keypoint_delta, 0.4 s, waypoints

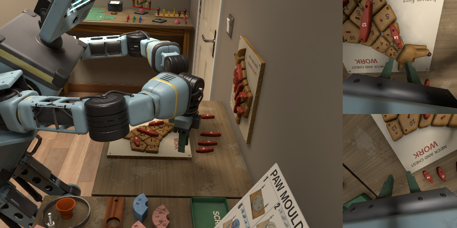R 74 622 954, -1 100 0, 29 0 96, 35. L 41 635 1162, 0 100 0, 23 0 97, 33. Camera 695, 3 47 88, 100 -6 0

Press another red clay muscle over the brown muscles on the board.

R575510574519501498485501502 L621499604487499506515500495
